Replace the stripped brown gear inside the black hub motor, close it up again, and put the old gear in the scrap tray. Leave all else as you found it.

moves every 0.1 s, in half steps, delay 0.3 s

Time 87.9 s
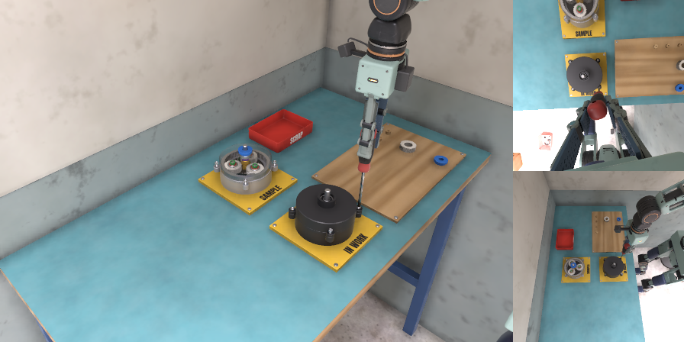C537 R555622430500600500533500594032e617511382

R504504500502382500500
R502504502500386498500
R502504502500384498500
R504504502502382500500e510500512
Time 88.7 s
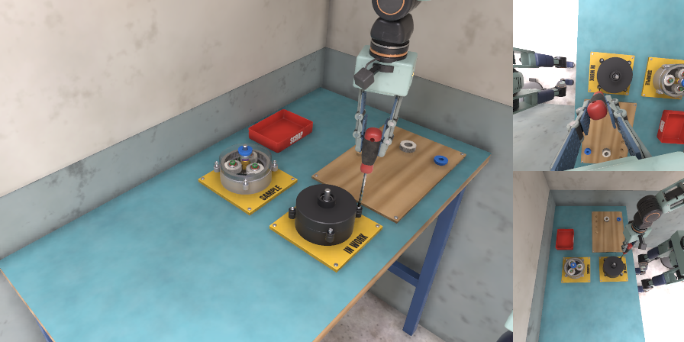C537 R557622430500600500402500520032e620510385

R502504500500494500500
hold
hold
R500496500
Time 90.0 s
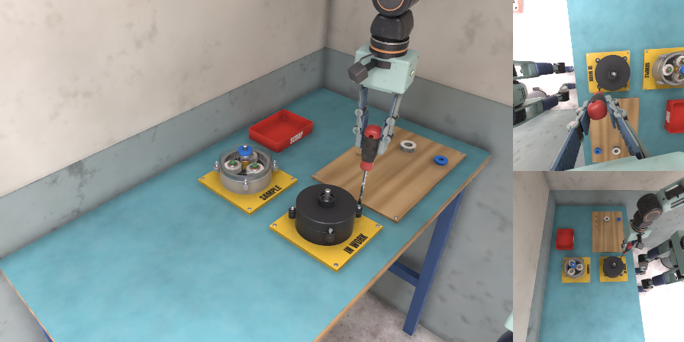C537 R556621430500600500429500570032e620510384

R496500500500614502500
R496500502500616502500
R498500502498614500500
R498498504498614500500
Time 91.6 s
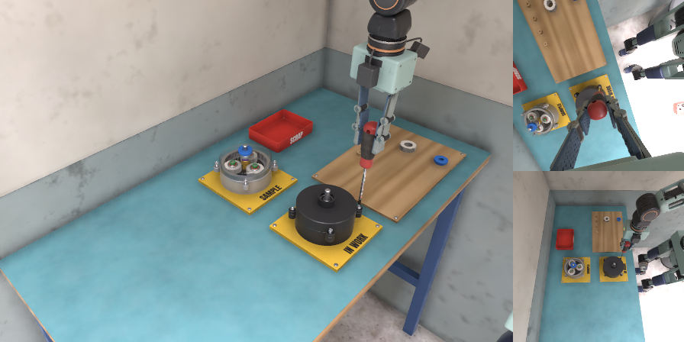C537 R556621431500600500549500413032e615510380

R500502500500504500500
R500504500
R500508500
R500510500500492500500
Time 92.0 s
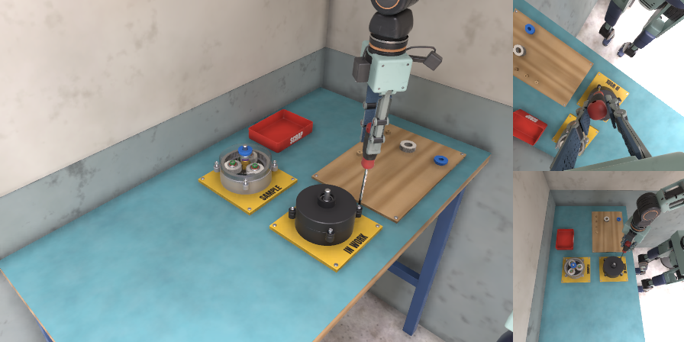C537 R556621431500600500510500401032e615510380

R498508502500452500500
R498504500500408500500
R498504500500388500500
R496504498502384500500
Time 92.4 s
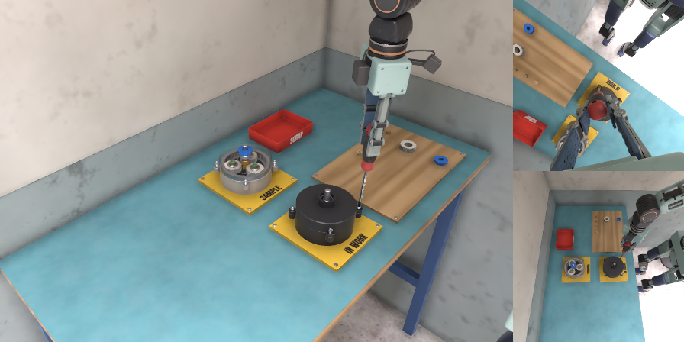C537 R556622431500600500516500401032e615511380

R496504498500386500500
R498504498500386500500
R498504498500382500500
R498504496500382500500
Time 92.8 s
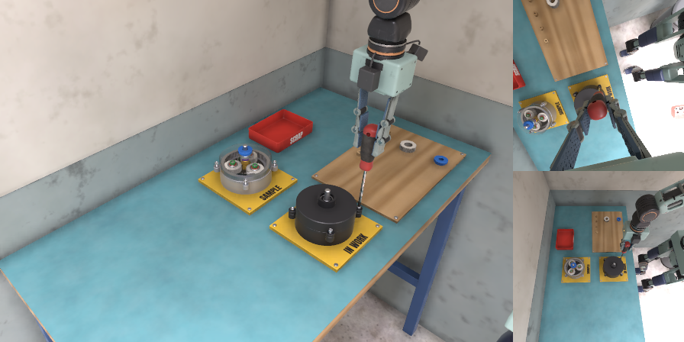C537 R555622431500600500582500443032e615511381

R500504498500384500500
R500504498500386500500
R502504498500384500500
R502504496502382500500
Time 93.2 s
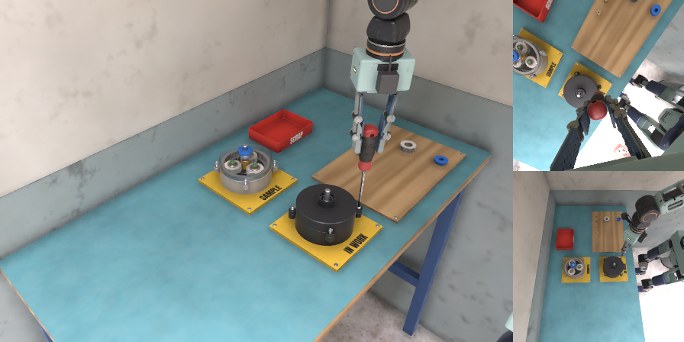C537 R555622430500600500597500525032e616511382

R502504496502384500500
R502504498502384500500
R502504500500384498500
R502504500500386498500
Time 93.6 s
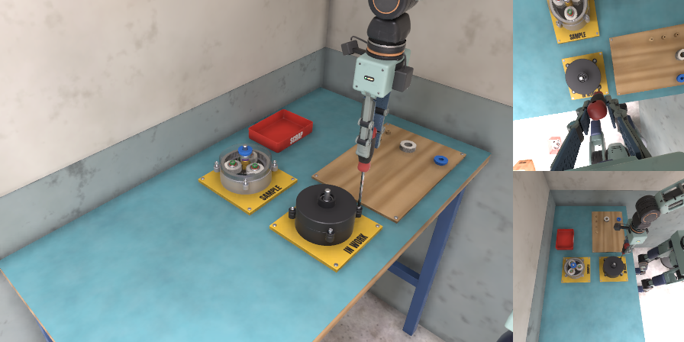C537 R555622430500600500544500590032e618510383

R504504500500384500500
R504504502500384500500
R502504502500384500500
R502504502502384498500
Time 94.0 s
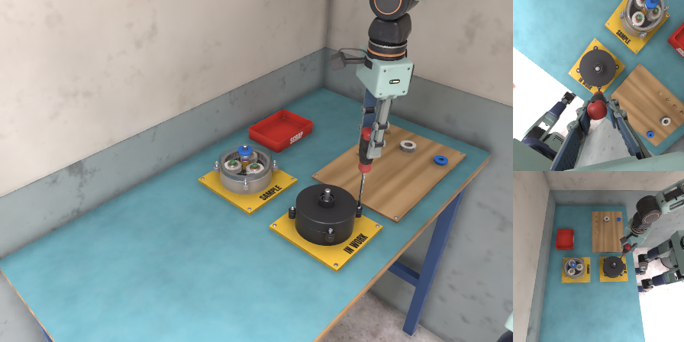C537 R556622429500600500461500592032e619510384

R502504502502384500500
R502504504500390500500
R502504504500432500500e506502512
R500504500502474500500
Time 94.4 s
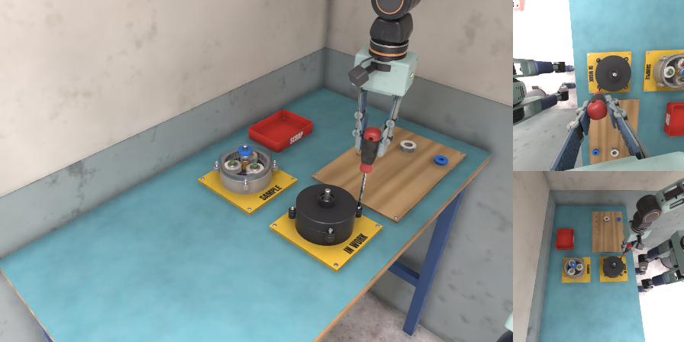C537 R556622430500600500405500531032e620511385

R500504500
hold
R500504502500500498500
R500496502
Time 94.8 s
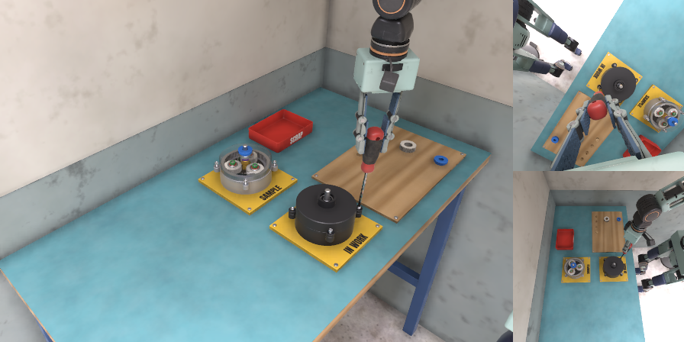C537 R557622430500600500401500490032e621511386

R500490500500508500500
R500490498500548500500
R498494496500590500500
R498498498500608500500
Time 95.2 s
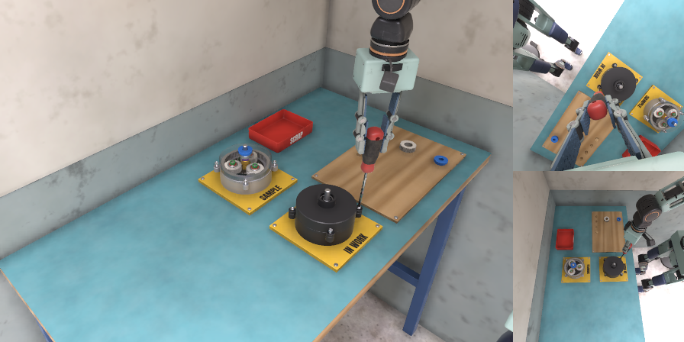C537 R557622430500600500400500491032e621511386

R498500498500614500500
R498500498500614500500
R496500500500616500500
R496498500500614500500
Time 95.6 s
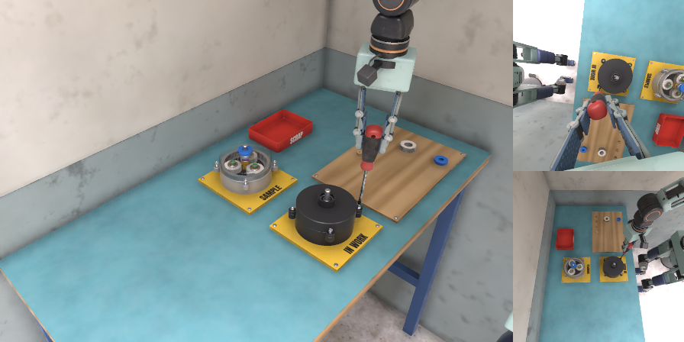C537 R556621430500600500415500553032e620510384

R496500500498612500500
R498500502500614502500
R498500502500616502500
R498498502500614500500
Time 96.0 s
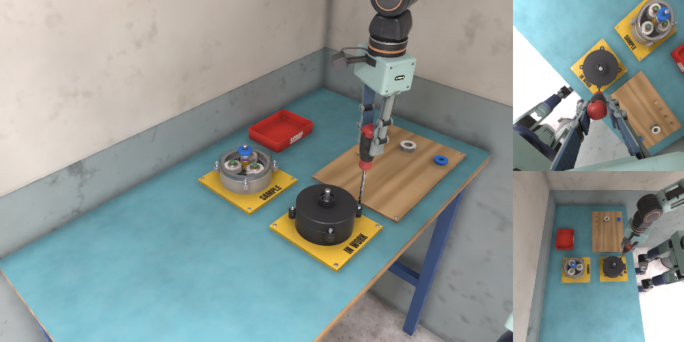C537 R556621430500600500484500599032e619510383

R498498502498614500500
R500500504498614500500
R500500504500616500500
R500500502500612500500
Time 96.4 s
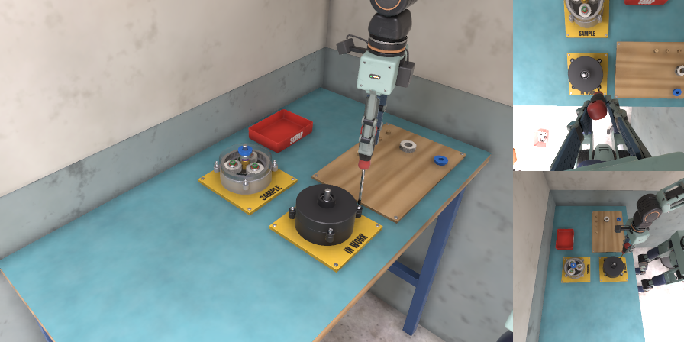C537 R555621430500600500565500576032e618510382

R500500502500614502500
R502500502500614502500
R504500502500614500500
R502500502500614500500
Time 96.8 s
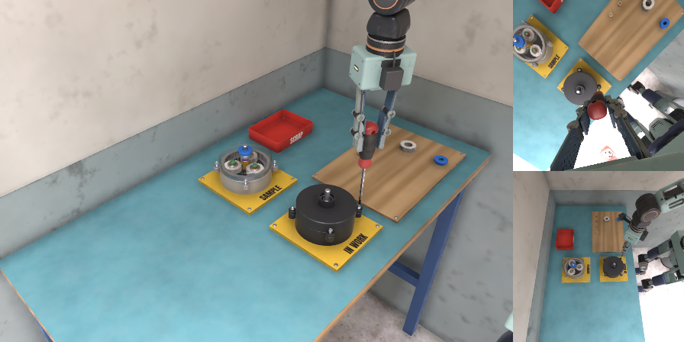C537 R555621431500600500600500501032e617510382

R502498500500614500500
R504498500500614500500
R504500500498608500500
R502500500498566500500
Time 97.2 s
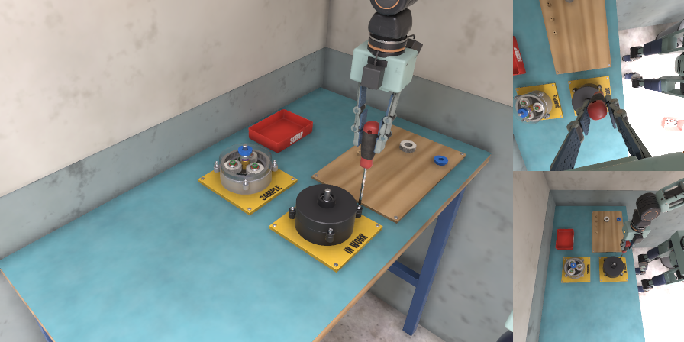C537 R556621431500600500567500425032e616510380

R500500500500524500500
R500502498
R500504498
R500508500
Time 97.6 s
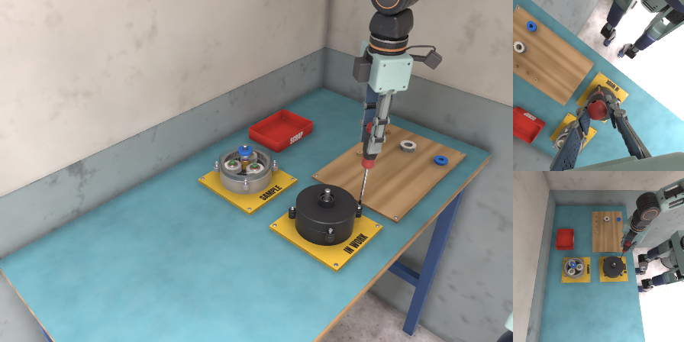C537 R556621431500600500511500401032e616510380

R500510500500492500500
R498508502500452500500
R498504500500410500500
R498504500500390500500
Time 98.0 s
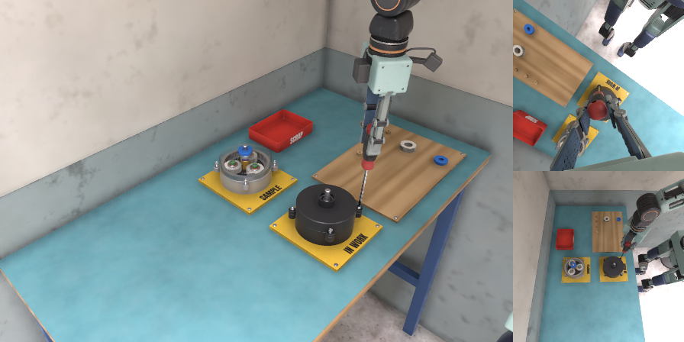C537 R556622431500600500511500401032e615510380

R498504500500384500500
R498504500500384500500
R498504498500386500500
R498504498502384500500
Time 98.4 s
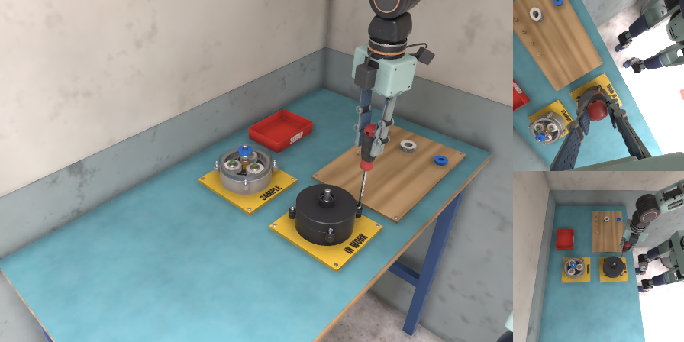C537 R556622431500600500569500428032e616511381

R498504498502382500500
R498504498500382498500
R500504498500384498500
R502504498500386500500
